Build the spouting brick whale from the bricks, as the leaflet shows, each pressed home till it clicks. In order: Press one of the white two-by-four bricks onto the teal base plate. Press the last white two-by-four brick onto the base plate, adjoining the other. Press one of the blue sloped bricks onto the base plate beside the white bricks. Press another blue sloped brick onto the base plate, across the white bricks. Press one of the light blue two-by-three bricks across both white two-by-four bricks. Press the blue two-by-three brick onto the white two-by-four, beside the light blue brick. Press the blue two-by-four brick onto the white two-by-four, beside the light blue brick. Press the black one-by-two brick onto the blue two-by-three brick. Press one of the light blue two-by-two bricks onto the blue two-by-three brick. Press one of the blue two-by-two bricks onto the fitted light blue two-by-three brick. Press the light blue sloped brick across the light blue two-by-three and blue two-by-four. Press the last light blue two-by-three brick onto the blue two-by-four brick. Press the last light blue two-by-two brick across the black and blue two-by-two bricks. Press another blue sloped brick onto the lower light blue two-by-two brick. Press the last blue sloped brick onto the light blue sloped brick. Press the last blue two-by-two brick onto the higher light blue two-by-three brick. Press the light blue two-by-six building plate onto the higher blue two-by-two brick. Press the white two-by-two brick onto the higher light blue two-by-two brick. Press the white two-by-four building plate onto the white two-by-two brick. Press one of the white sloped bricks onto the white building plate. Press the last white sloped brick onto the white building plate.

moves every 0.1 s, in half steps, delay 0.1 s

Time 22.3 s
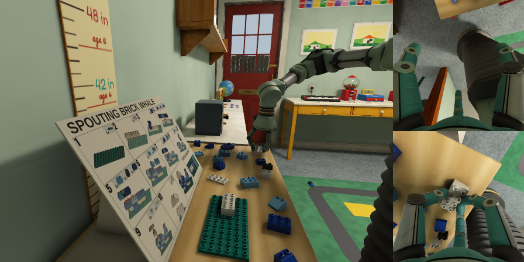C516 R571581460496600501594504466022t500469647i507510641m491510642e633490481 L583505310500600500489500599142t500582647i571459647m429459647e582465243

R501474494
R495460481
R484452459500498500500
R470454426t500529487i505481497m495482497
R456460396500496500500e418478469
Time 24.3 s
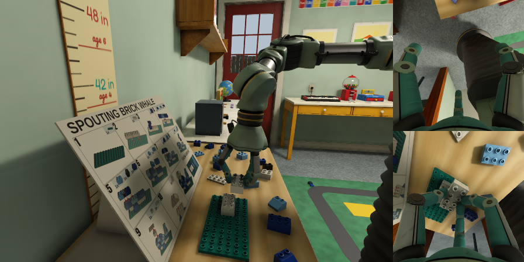C516 R528569363496600500598504479022t500469647i507510642m490510642e569488415 L583505310500600500489500599142t500582647i571459647m429459647e582465243

R461510405500496503500
R475510438
R488512466
hold
R502504499
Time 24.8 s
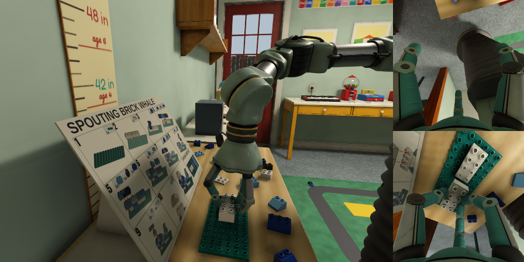C516 R521571347495600500598505481022t500469647i507510642m490510642e567492399 L583505309500600500489500599142t500582647i571459647m429459647e582465243

hold
hold
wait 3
R503498503
hold
hold
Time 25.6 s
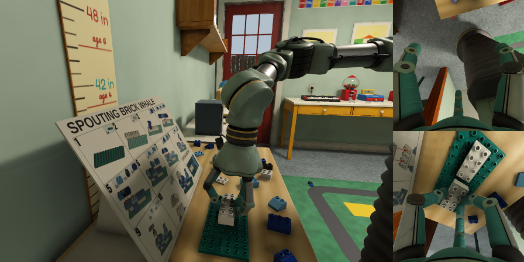C516 R521572347494600500598505481022t500469647i507510642m490510642e567492399 L583505310500600500489500599142t500582647i571459647m429459647e582465243

hold
R503500503
R503504503499500498500
R503512503
R503520503
R503522503
